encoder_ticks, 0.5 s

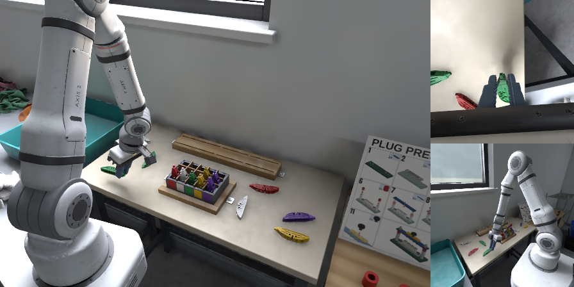R joints -2 26 140 61 27 -131, 393 99 52, -1 39 -92, -96 25 11, 16. Torso joints 533. Base. Camera -243 -420 688, 78 25 -57, 31 -95 0
2027,2341,3643,2746,2352,559,16,533,0,0,2048

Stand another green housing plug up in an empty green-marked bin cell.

2109,2311,3502,2289,2594,1241,11,533,0,0,2048
